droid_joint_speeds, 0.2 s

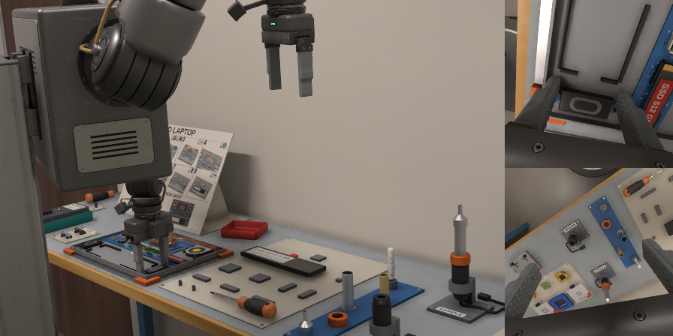R joints 153 13 -126 128 -38 38 -156, 369 -114 1291, 0 0 -100, 0 100 0, 110. L joints 50 71 -110 120 -40 -36 54, 231 420 826, 0 -1 -100, 94 35 0, 61. Torso joints 878. Base. Camera -189 -1300 1457, 37 90 -23, 92 -39 -6

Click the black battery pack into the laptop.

[0.00, 0.00, 0.00, 0.00, 0.00, 0.00, 0.00, 0.00, 0.12, 0.08, 0.05, 0.18, -0.23, -0.01, 0.15, 0.44, 0.000, 0.000, 0.000, 0.00]
